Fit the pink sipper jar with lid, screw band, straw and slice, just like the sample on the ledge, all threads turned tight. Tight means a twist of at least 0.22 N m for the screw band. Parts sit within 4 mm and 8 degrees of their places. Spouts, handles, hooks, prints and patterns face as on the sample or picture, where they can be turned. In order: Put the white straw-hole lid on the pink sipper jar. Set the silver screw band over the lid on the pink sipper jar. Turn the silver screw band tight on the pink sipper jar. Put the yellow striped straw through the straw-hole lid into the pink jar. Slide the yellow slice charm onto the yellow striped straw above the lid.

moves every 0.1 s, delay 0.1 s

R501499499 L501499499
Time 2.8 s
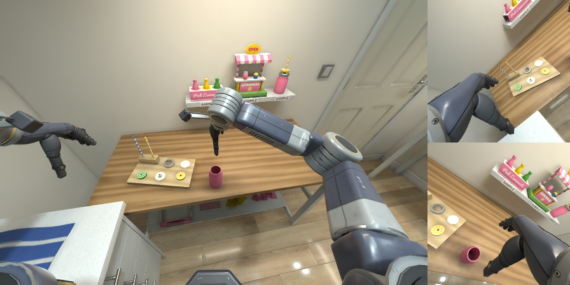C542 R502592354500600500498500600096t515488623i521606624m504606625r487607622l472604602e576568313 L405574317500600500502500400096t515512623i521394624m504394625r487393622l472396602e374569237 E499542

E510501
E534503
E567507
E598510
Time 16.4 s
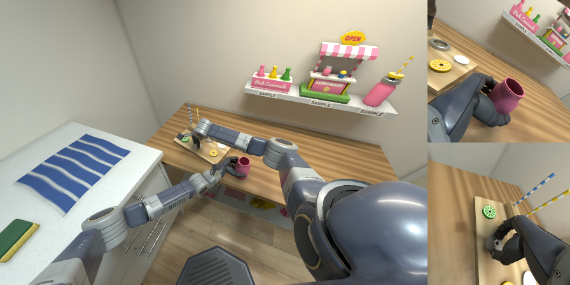C547 R476650387500600500465500594028t515525624i524569625m506568625r490540566l478539560e555594325 L534646345594535501501500400059t516490624i521417625m504415625r487417622l473419609e426613273 E481547

L500500499t502459489i499523496m500515497l500502500
Rt500505500i500495500m500495500 Lt501460489
Rt500509500i500491500m500491500
Rt500508498i500497499m500497499r500500499l501500499
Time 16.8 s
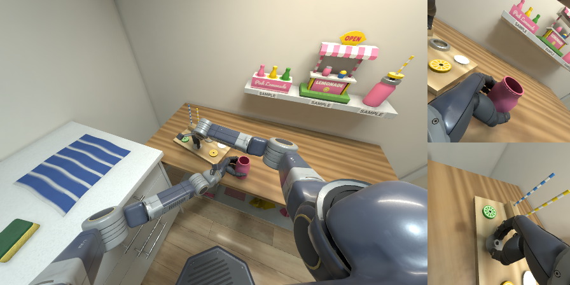C547 R476650387500600500465500594026t515526624i524568625m506567625r490540566l478539560e555594325 L535646345594534501501500400058t516489624i521417625m504415625r487416621l473420609e426613273 E481547

Rt501515496i499494498m499494497r500500497l501500497
Rt502518494i499492497m499492496
Rt501515495r500500497l501500497
R500497499t501512496r500500497l501500497
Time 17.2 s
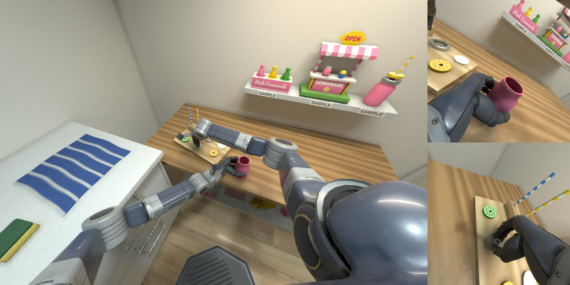C547 R476650387500600500465500594009t516537623i523561624m506561624r490540564l479539557e555594325 L535646345594534501501500400058t516489624i521417625m504415625r487416621l472420609e426613273 E481547

R501491498m500493498
R504483497500499500500r500500497l500500498e507492503
R511475491500496500500t500513496r500501497l500500498e518490502 Lt500460489r501506500
R519471485500493500500e528492497
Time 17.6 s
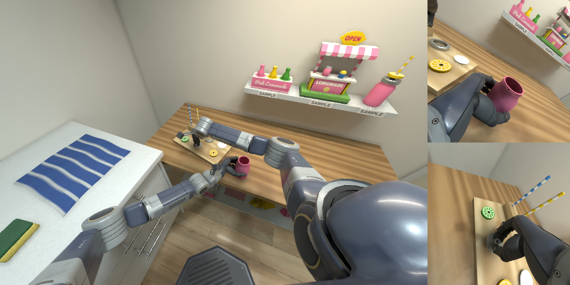C547 R477646387500600500464500593008t516537623i524560624m506560624r490540560l479539554e557592325 L535646345594534501501500400058t516489624i521417625m504415625r487416621l472420609e426613273 E481547

R527471479500491500500i499493498m500493497r500501498l500501498e536494492
R533474475500490500500e542496487
R536479473500490500500e542498483
R536482472499490500500t500514495i498492498m500492497r499501499l500501499e540498480
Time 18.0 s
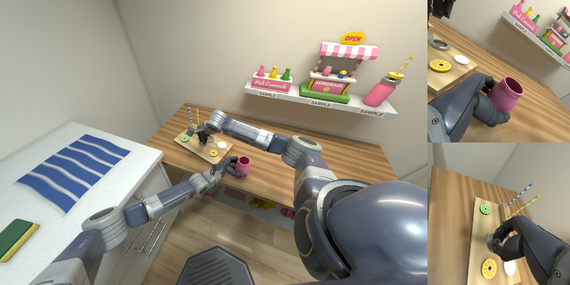C547 R488634378500600501453499588008t516537623i524560624m506560624r490541558l479540552e573589322 L535646345594534501501500400058t516489624i521417625m504415625r487416622l472420609e426613273 E481547

R536484472499490500500e538498477
R537485472499490499500e537498474
R538486471499490499500r500501499l500501499e536497471 Lt499459489m501514498
R537486471500490500500e534496468
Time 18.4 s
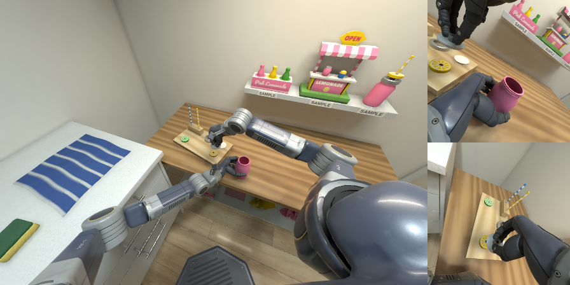C547 R507626365500600500439500579008t516537623i524560625m506560625r490542557l478541551e595588308 L534646345594535501501500400058t516489624i521417625m504415625r487416622l472420609e426613273 E481547

R537486471500490500500e532496465
R537486472499491500500e528496464
R536487473499491500500e524497463
R534490475499491500500e520498463
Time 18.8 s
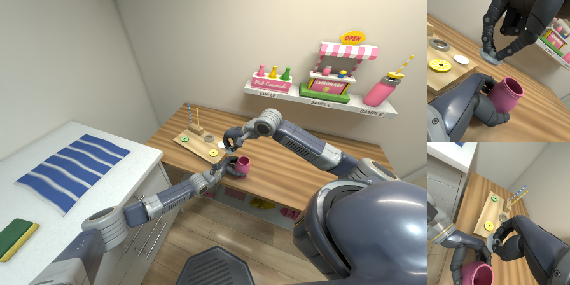C547 R524620353500600500428499570008t516537623i523560625m506560625r490542556l478542551e608587291 L534646345594535501501500400058t515489624i521417625m504415625r488416622l472420609e426613273 E481547

R527495479500494500500
R518499485500497500500
R509501492
Rt499514495r500501500
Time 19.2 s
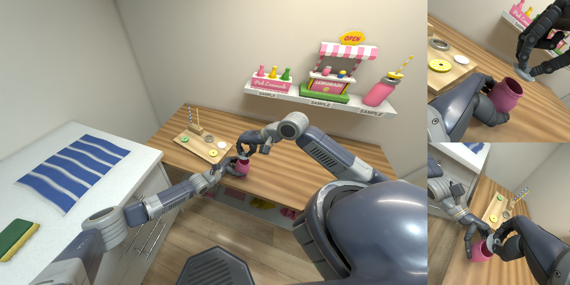C547 R534619345499600501423499564008t516537623i523560625m506560625r490542556l478542550e612588281 L534646346594535501501500400058t515489624i521417625m504415625r488416622l472420609e426613273 E481547

hold
hold
R499500499
R500505499
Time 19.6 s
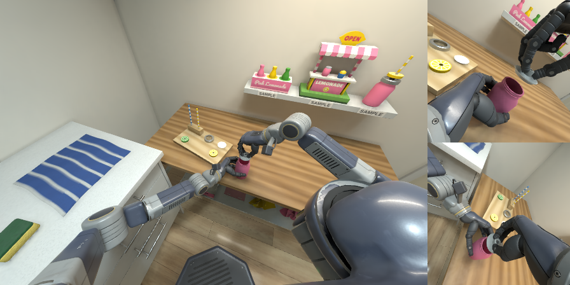C547 R534619345500600500423500564008t515537623i523560625m506560625r490543556l478542550e612588280 L534646346594535501501500400058t515489624i521417625m504415625r488416622l472420609e426612273 E481547

R500511499
R500515499500500501500
R500514500
R500510499
